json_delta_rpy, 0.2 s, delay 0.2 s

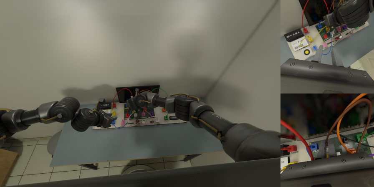R 628 -7 75, 58 0 -82, -1 -100 0, 8. L 442 126 223, 45 -38 -81, -65 -76 0, 29. Base. Head -5 52. Camera 125 -6 827, 61 -5 -79, -9 -100 0

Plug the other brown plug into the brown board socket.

{"right": {"position": {"x": -0.2, "y": 0.3, "z": -4.9}, "grip": 0.00}}
